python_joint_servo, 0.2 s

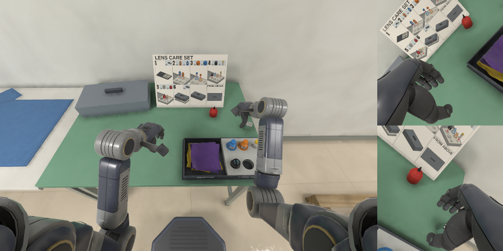R joints 12 28 -4 94 9 -82 -9, 567 -246 963, 5 0 -100, 100 5 5, 55, tips 15 12 124, 21 82 126, 4 82 125, -13 83 122, -28 85 109. L joints -6 8 -5 129 3 -95 -2, 412 123 1003, 9 -2 -100, -96 26 -9, 44, tips 15 -17 124, 21 -76 125, 4 -77 125, -12 -77 122, -28 -79 109. Torso joints 644. Base. Head 0 52. Camera 109 0 1499, 62 0 -78, 0 -100 0
right.servo_j([0.205, 0.487, -0.066, 1.641, 0.151, -1.438, -0.156])
right.gripper.move(0.055)
right.move_thumb(0.015, 0.012, 0.124)
right.move_index(0.021, 0.082, 0.126)
right.move_middle(0.004, 0.082, 0.125)
right.move_ring(-0.013, 0.083, 0.122)
right.move_little(-0.028, 0.085, 0.109)
left.servo_j([-0.101, 0.141, -0.089, 2.260, 0.057, -1.663, -0.040])
left.gripper.move(0.044)
left.move_thumb(0.015, -0.017, 0.124)
left.move_index(0.021, -0.076, 0.125)
left.move_middle(0.004, -0.077, 0.125)
left.move_ring(-0.012, -0.077, 0.122)
left.move_little(-0.028, -0.079, 0.109)
torso.move(0.644)
base.move(0.000, 0.000, 0.000)
head.move(0.000, 0.900)

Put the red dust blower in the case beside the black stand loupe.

right.servo_j([0.146, 0.571, -0.091, 1.511, 0.121, -1.386, -0.100])
right.gripper.move(0.061)
right.move_thumb(0.015, 0.009, 0.124)
right.move_index(0.021, 0.084, 0.126)
right.move_middle(0.004, 0.085, 0.125)
right.move_ring(-0.013, 0.085, 0.122)
right.move_little(-0.028, 0.088, 0.109)
left.servo_j([-0.100, 0.140, -0.089, 2.261, 0.057, -1.663, -0.040])
left.gripper.move(0.045)
left.move_index(0.021, -0.076, 0.126)
left.move_middle(0.004, -0.076, 0.125)
head.move(0.002, 0.898)
